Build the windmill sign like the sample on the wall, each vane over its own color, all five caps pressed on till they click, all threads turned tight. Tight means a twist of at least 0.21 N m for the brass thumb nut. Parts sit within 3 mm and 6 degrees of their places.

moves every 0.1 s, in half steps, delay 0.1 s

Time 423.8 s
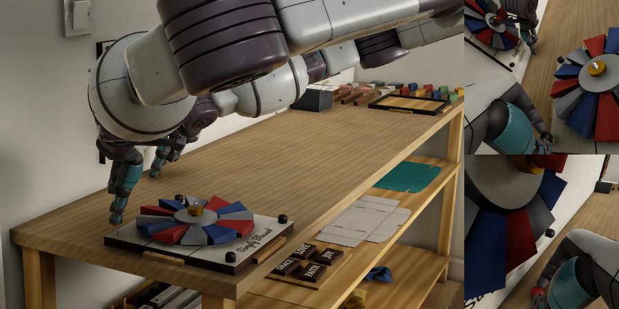C515 R457630676454588514522497597004t522540653i524575655m509554586e582550669 L450619571479598503504504400002t521458653i524426655m509446585e497524445

L450510585496500499500
L443516597496498499500
L441516599496498502500
L444524588
L453532575499498502500e475538584
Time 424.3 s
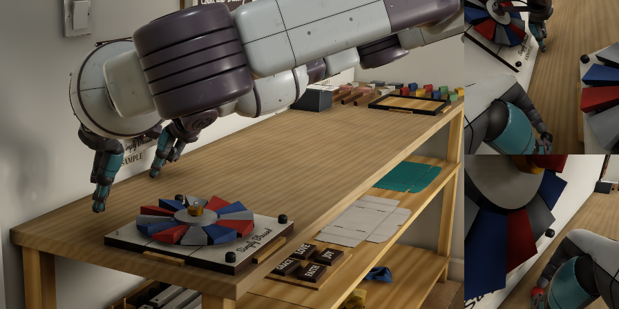C515 R457630676454588514522497597004t522540653i524575655m509554586e582550669 L438621592480598500505501400002t521458653i524426655m509446585e488536464

L465542546499498502500
Rt501505499i501495499 L478544521499500502500
L489532501
L496514499
hold
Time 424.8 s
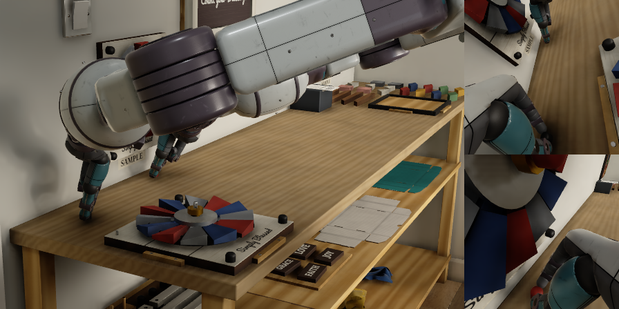C515 R457630676454588513522497597004t522540654i524575655m509554586e582550669 L430630602480598499505500400002t521458653i524426655m509446585e484543478

hold
Lt501497499i501503499
Lt500499500i500501500
Lt500501500i500499500
hold
Lt500501500i500499500
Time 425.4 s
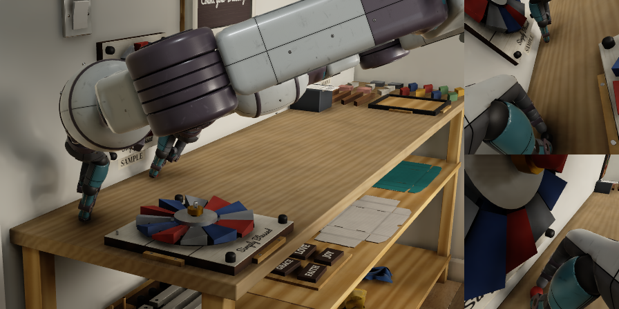C515 R457630676454588513522497597004t523540654i524574655m509554586e582550669 L430630602479598499505500400003t521459654i524425655m509446585e484543478

Lt500501500i500499500
Lt500503500i499497500
Lt500506500i499494500m500500502
Lt500506500i499494500m500501504
Lt501504500m500501504
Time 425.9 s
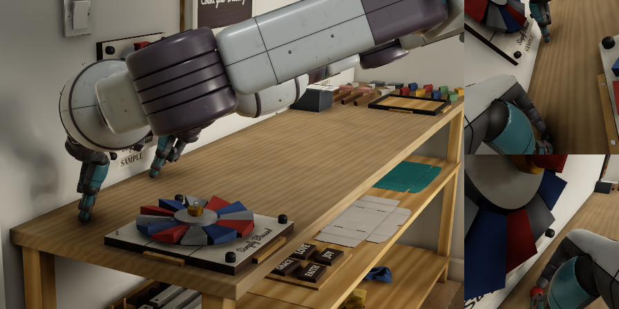C515 R457630676454588513522497597004t523540654i524574655m509554586e582550669 L430630602479598499505500400009t521463654i523422655m509446586e484543478

Lm500501504
Lm500500503
L500498500
L504482501m500499502
L504466501
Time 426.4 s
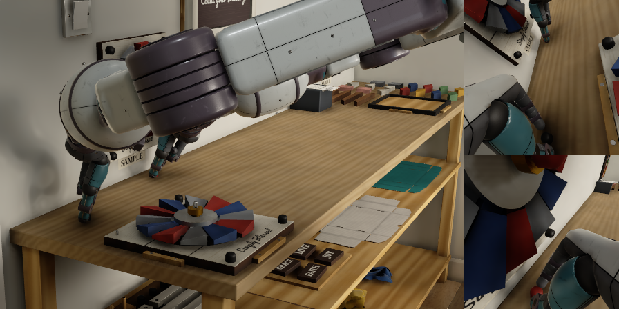C515 R457630676454588513522497597004t523540654i524574655m509554586e582550669 L430629602479598499505500400014t521466654i523418655m509447591e484543478

L490460500504500501500
L478466498507502501500
L481480498
hold
L497502500
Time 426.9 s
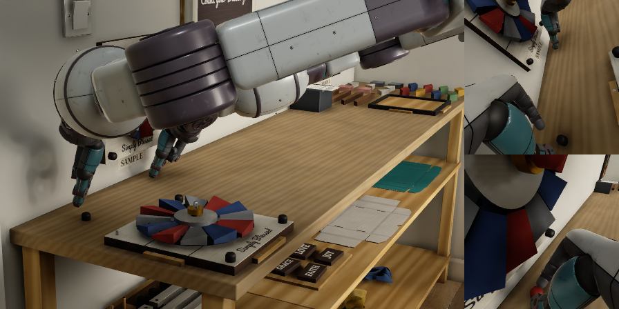C515 R457630676454588514522497597004t523540654i524574655m509554586e582550669 L428621602479598502504503400014t522466654i523418655m509446593e484540475

hold
L500504500
L510518500
L518536499
L516546499
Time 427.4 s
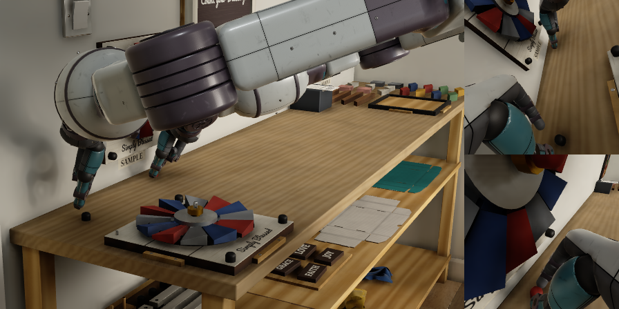C515 R457630676454588513522497597004t523540654i524574655m509554586e582550669 L429623602479598502504503400014t522466654i523418655m509446593e484541475

L503542502
L499528502
hold
hold
Lt500497500i500503500
Lt500494500i501506500
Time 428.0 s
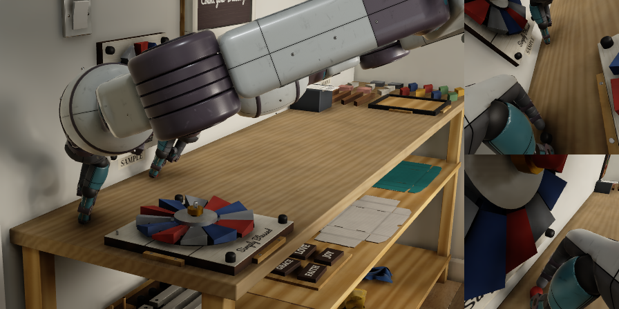C515 R457630676454588513522497597004t523540654i524574655m509554586e582550669 L430630602479598502504503400014t521466653i523418655m509446593e485544476

Li501506500
Lt500494500i501506500
Lt501494500i501506500
Lt501494500i501506500
Lt501498499i500502499
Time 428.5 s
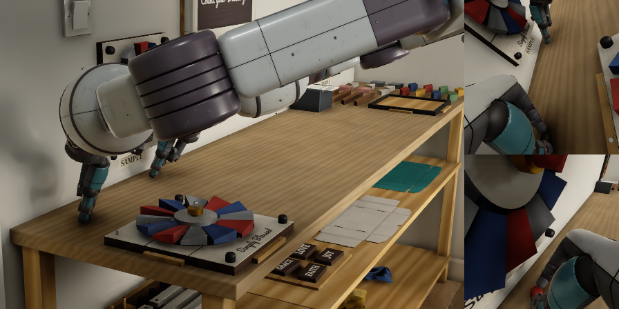C515 R457630676454588513522497597004t523540654i524574655m509554586e582550669 L430630602479598502504503400004t521461654i524426655m509446593e485544476

Lt501495498i500504498m500500498
Lm500500496
Lt501494499i501505499
L499502502m500500496
hold
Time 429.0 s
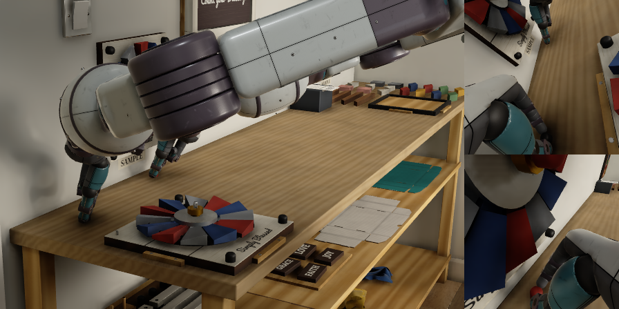C515 R457630676454588513522497597004t523540654i524574655m509554586e582550669 L430630602479598502504503400003t521460653i524427655m509446589e485544476

hold
L502488501e498490496
L506472495e498478486
L517460475m500500499
L528460448
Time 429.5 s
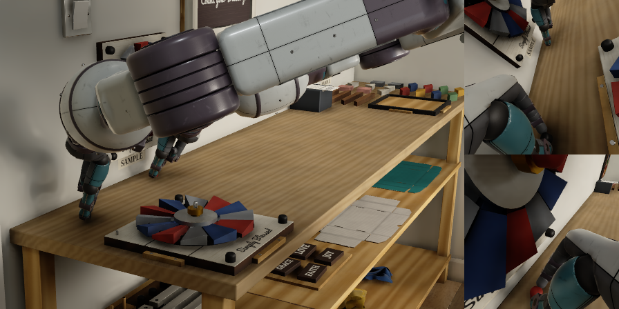C515 R457630676454588513522497597004t523540654i524574655m509554586e582550669 L431627602479598502504503400003t521459654i524427655m509446587e485542475

L537466420
L543472402
L545482396
L541486401
L529504424
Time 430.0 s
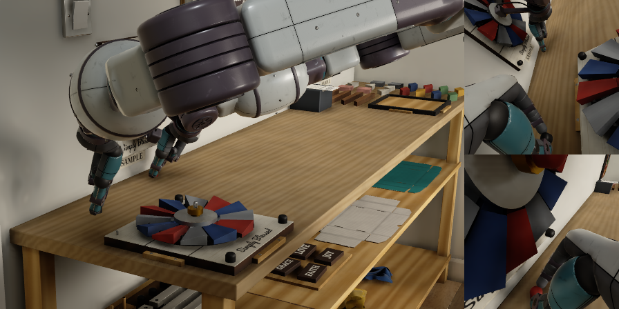C515 R457630676454588513522497597004t523540654i524574655m509554586e582550669 L440619582478598503504503400003t521459654i524427655m509446586e491531455

L514518450
L503520480
hold
hold
hold
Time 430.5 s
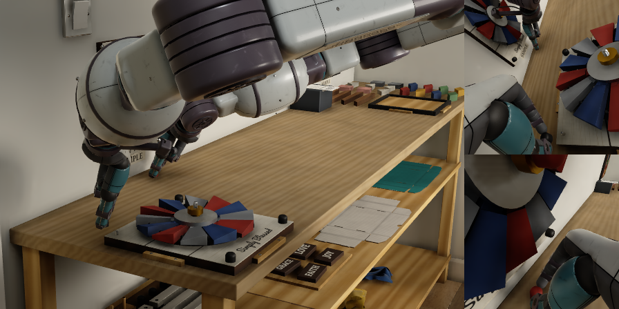C515 R457630676454588513522497597004t523540654i524574655m509554586e582550669 L444621571479598503504504400003t521459654i524427655m509446586e495526447

L514502501
L527502501
L532506502
L524508501
L516510502
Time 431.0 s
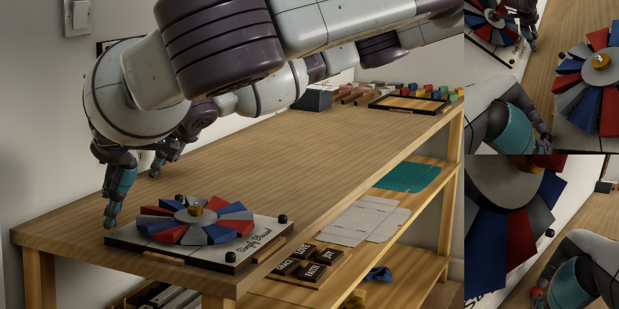C515 R457630676454588513522497597004t523540654i524574655m509554586e582550669 L448621571479598502504503400003t521459654i524427655m509446586e496525446

L506508499
L500506500
L498506499
L499506502
L499506502
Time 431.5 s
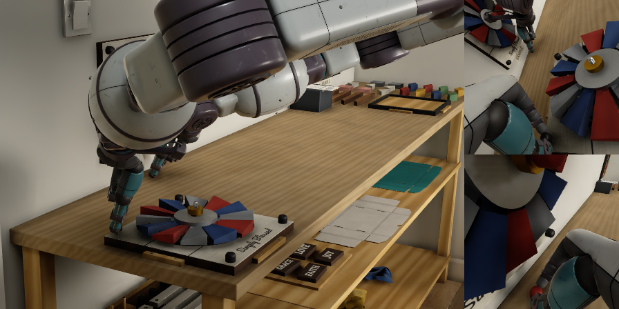C515 R457630676454588513522497597004t523540654i524574655m509554586e582550669 L451623571479598502504503400003t521459654i524427655m509446586e496525445

L499506502
Rt499505499 L500506500m500500499
hold
hold
hold
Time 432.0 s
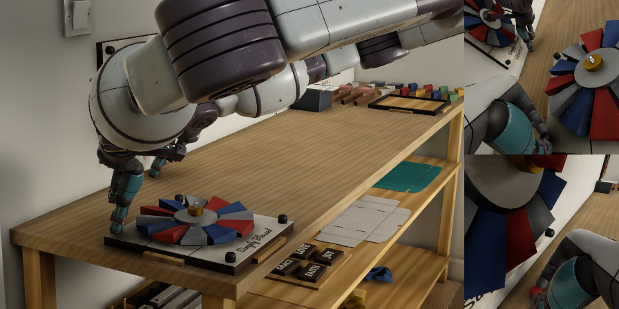C515 R457630676454588513522497597003t522541653i524573655m509554586e582550669 L451624571479598503504503400002t521459654i524428655m509446585e496526446

Rt499504499i500497499
Rt500501500i500499500
Rt500499500i501500500
Ri500501500
Rt500499500
Rt500499500
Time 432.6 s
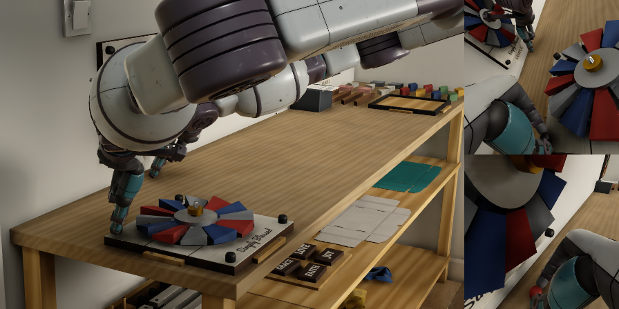C515 R457630676454588513522497597005t523540654i525575655m509554586e582550669 L451624571479598503504503400002t521459654i524427655m509446585e496526446

Rt500497500i500503500
Rt499492500i499508500m500500502
Rt499489500i499511499m500500503
Rt498488499i498507499
Rt498490500i499502500m500500503
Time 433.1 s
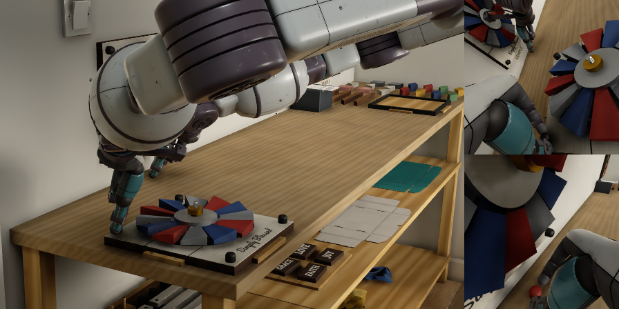C515 R457631676454588513522497597013t523535653i523583655m509554587e582550669 L451624571479598503504503400002t521459654i524428655m509446585e496526446

Rt498493500m500500503
R501500498t497495500
R508488496m500500503 L498500499
R518474493t497498501 L498494499
R533468490t500503501 L498488499
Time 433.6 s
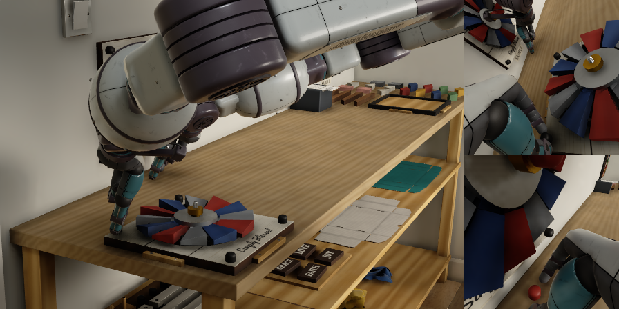C515 R458630676455588513522497597023t521526653i522585655m509554591e582550670 L451623571479598503504503400002t521459654i524427655m509446585e496526446

R543476490t501506501 L500484500
R533488493 L502482501
Rt501503500 L502482501
L499488502
hold
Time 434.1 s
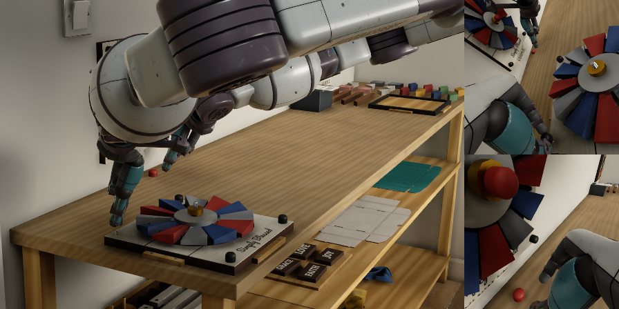C515 R466625674454588513522497597018t521531654i522585655m509554593e588549676 L451619571479598502504503400002t521459654i524427655m509446585e497524445

hold
hold
hold
hold
hold
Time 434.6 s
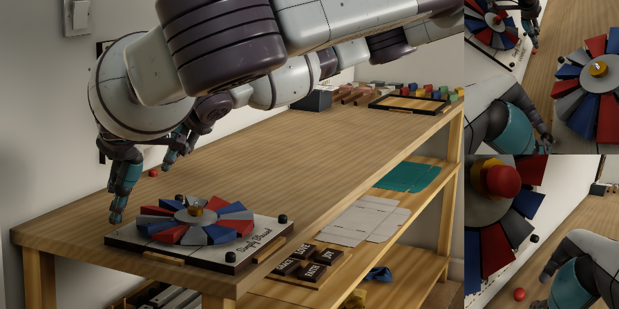C515 R465625674455588513522497597018t521531653i522585655m509554593e588549676 L450619571479598502504503400002t521459654i524427655m509446585e497524445

L501500498
hold
hold
hold
R484502505e485492491 L491496518
R467504510 L479494540
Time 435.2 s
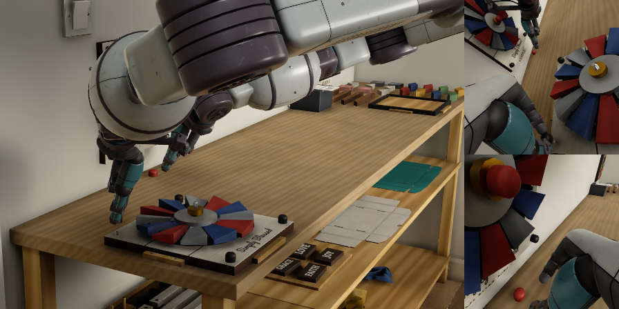C515 R465625674455588513522497597018t521531653i522585655m509554593e588549676 L451619571479598502504503400002t521459654i524427655m509446585e497524444

R460512512501500498500 L463500567497500500500e469534557
R469526511 L449512582e460544578
R474530508 L444516596497498500500
R482528507 L442518594497498500500
R490514503 L446520587497498500500
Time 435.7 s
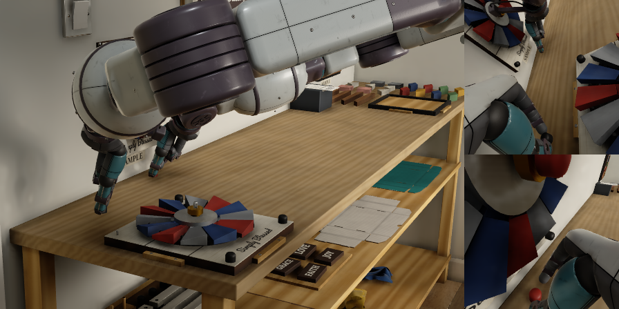C515 R457630676456589514522496597018t521531654i522585655m509554593e582550670 L440621590480598500505501400002t521459654i524427655m509446585e489533459

R499506502 L453530570
L467544543
L478544521499500502500
L489530504
L497512500
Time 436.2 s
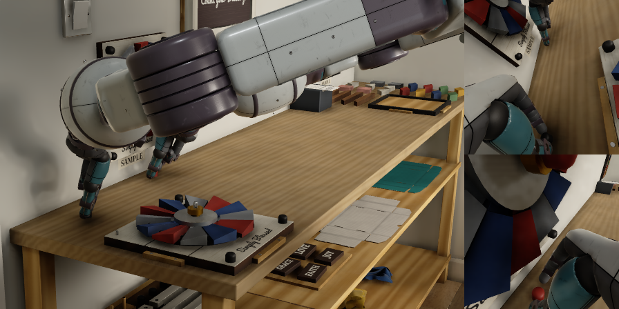C515 R456630676455588513522497597017t522532653i522585655m509554593e581551669 L431629602480598499505500400002t521459654i524427655m509446585e484543477

hold
Rt499501500i500497500
Rt500504500i501493500
hold
Rt500505500i501493500
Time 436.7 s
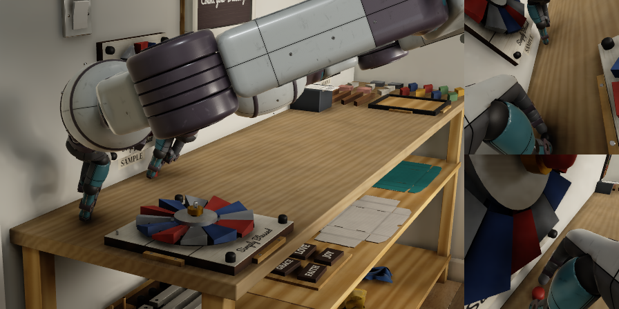C515 R456630676455588513522497597014t522533653i523580655m509554593e581551669 L431629602479598499505500400002t521459654i524427655m509446585e484544477

Rt499505500i501494500
Rt499505500i501494500
Rt499506500i501493500
Rt499504499i500496499m500500499
Rt499505498m500500497
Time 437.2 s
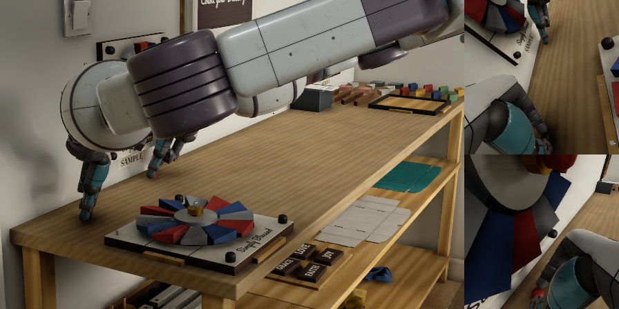C515 R456630676455588513522497597007t523536654i524573656m509554593e581551668 L431629602479598499505500400002t521459654i524427655m509446585e484544477

Rm500499496
Rm500500496
Rm500500496
hold
Lt501496499i500503499
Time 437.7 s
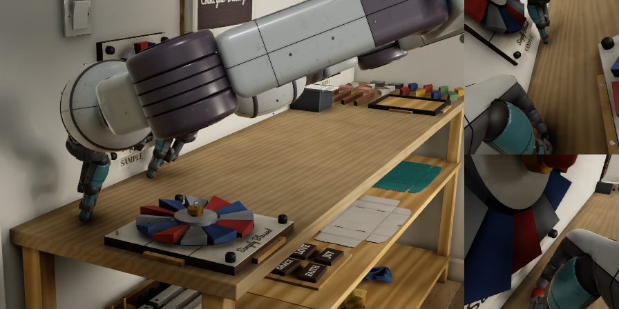C515 R456630676455588514522496597007t523536653i524574655m509554587e581551668 L431629602479598499505500400002t521459654i524427655m509446585e484544477

Lt500499500i500501500
Lt500501500i500499500
hold
Lt500501500i500499500
Lt500501500i500499500
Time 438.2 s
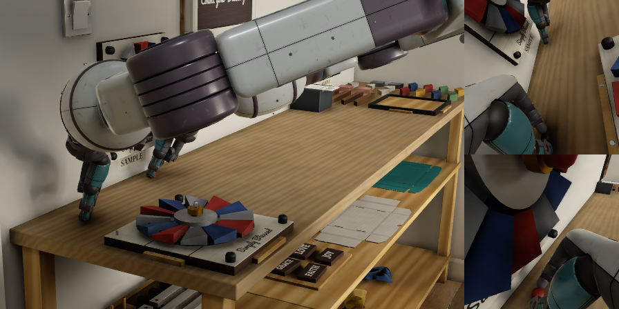C515 R456630676455588514522496597007t523536653i524574655m509554586e581551668 L431629602479598499505500400004t521460654i524426655m509446585e484544477

Lt500503500i500497500
Lt500506500i499494500m500500502
Li499493500m500500503
Lt501503500
Lt501501499m500500503
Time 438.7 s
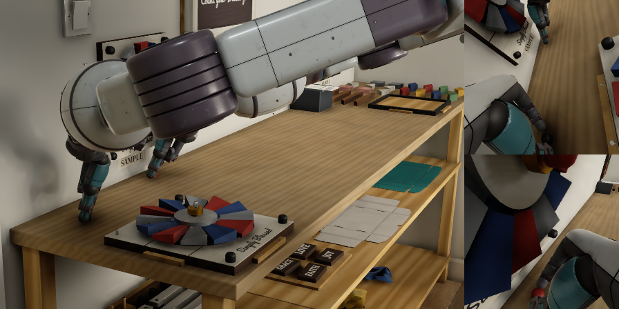C515 R456630676455588514522496597007t523536653i524574655m509554586e581551668 L431629602479598499505500400013t520466654i523419655m509446587e484544477

hold
Lm499500503
Lm499500503
L500498500
L502482501m500500502
L504464501502500501500e497480490
L490458500504502501500
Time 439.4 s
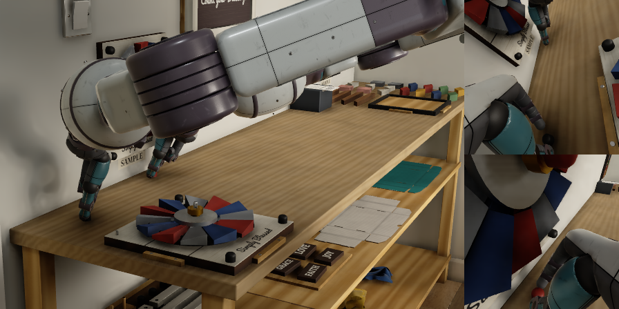C515 R456630676455588514522496597007t523536653i524574655m509554586e581551668 L431627602479598499505500400014t521466653i523418655m508446593e484543477

L475466496507502501500
L476484494506502499500
L490494497
hold
hold
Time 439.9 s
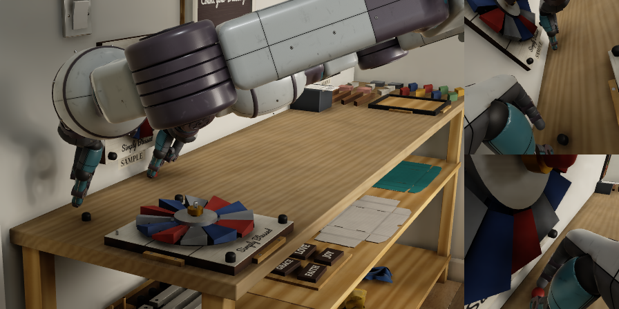C515 R456630676455588514522496597007t522537653i524574655m509554586e581551668 L428621601479598503504504400014t521466653i523418655m508446593e484540475

L512518501
L522534502
L519548502
Rt499503499i501496498m500500499 L503540502
L499528502
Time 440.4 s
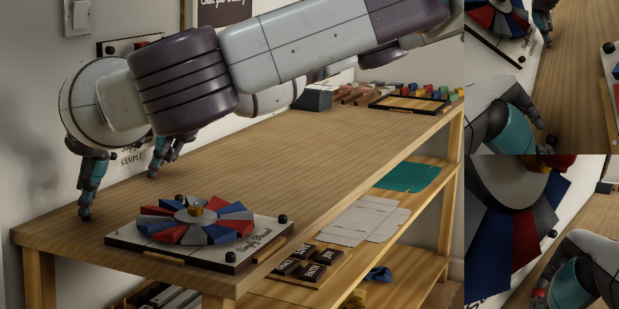C515 R456630676455588514522496597007t522537653i524574655m509554586e581551668 L430628602479598503504504400014t521466653i523418655m508446593e485542475

L499512502500498500500
hold
hold
hold
Lt500498501i500505500
Lt500496501i500507500
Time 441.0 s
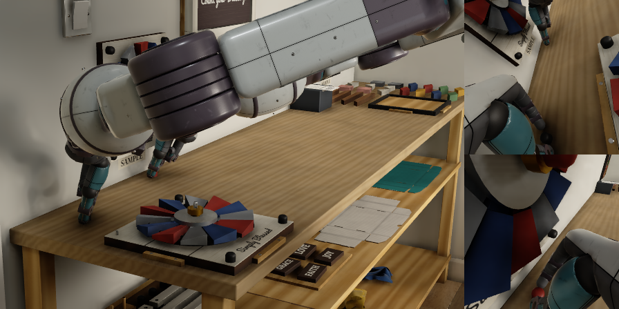C515 R456630676455588514522496597007t522537653i524574655m509554585e581551668 L430630602479598502505503400014t521466653i523418655m508446593e485544476

Lt500495500i500507499
Lt500493500i501507500
Lt501494500i501506500
Lt501494500i501505500
Lt501497499
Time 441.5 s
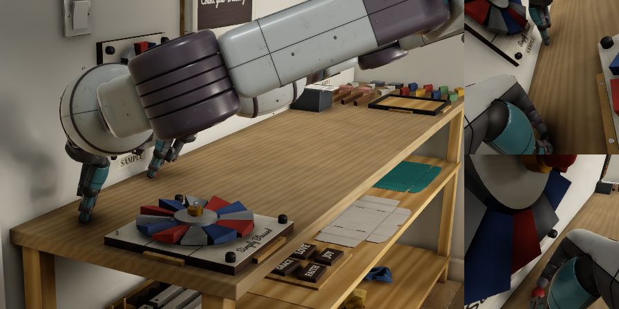C515 R456630676455588514522496597007t522537653i524574655m509554585e581551668 L430630602479598502505503400004t521461654i524427656m508446593e485544476

Lt501496498i501504498m500500497
Lm500501496
hold
Lm500500496
hold
hold
